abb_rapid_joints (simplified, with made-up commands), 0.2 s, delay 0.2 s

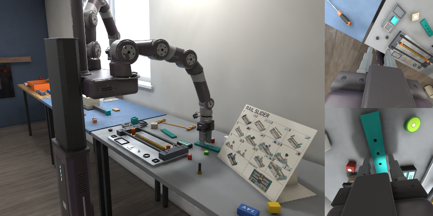R joints 10 88 7 63 0 22 74, 505 -264 29, 0 0 -100, -99 -11 0, 48. L joints 34 -1 30 116 1 35 -14, 302 350 388, 0 0 -100, 35 -94 0, 32. Torso joints 908. Base. Camera -502 -1185 567, 59 77 -24, 79 -61 -1
T_ROB_R: MoveAbsJ [9.7,87.7,6.8,63.0,0.1,22.5,73.9], v10, fine, tool0;
T_ROB_R: g_MoveTo 47.6;
T_ROB_L: MoveAbsJ [34.1,-1.4,30.2,115.7,0.6,35.5,-14.3], v10, fine, tool0;
T_ROB_L: g_MoveTo 31.8;
Set_torso [907.8];
Set_base [0.0,0.0,0.0];

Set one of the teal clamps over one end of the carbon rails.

T_ROB_R: MoveAbsJ [9.7,90.6,6.5,60.3,0.1,22.3,73.9], v60, fine, tool0;
Set_base [0.1,-0.1,0.0];
